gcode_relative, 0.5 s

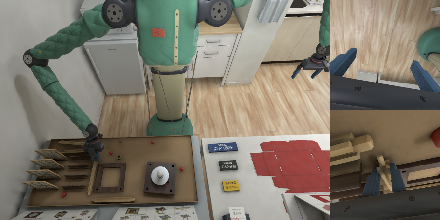R 590 -465 24, 57 2 -82, -4 100 0, 21. L 150 848 316, 0 0 -100, 0 -100 0, 110. Base. Camera 983 24 1146, -57 -4 -82, -2 100 -3

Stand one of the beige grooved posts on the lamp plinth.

T1 G91 G1 X1.9 Y3.0 Z32.2 A2.0 B0.2 C-1.0 S0.0
